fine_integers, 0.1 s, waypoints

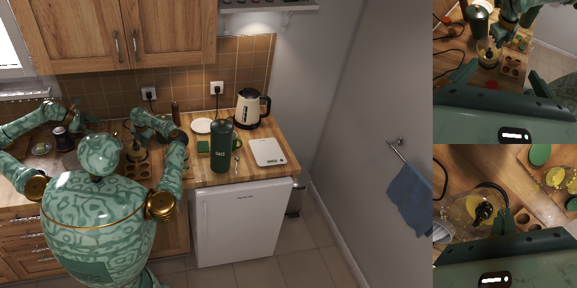R 562 25 103, 6 5 -100, -26 -96 -7, 4. L 454 192 279, 33 -71 -62, -89 -46 5, 110. Base. Camera -591 -523 1215, 74 10 -67, 16 -99 2
56221,2456,10292,-30522,4110,-743,366,45443,19167,27901,21141,-12560,9767,10951,0,0,0

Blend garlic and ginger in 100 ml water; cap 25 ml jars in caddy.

56292,2574,8913,-30322,4534,-461,47,45412,19188,27934,21133,-12571,9761,10951,26,83,-1
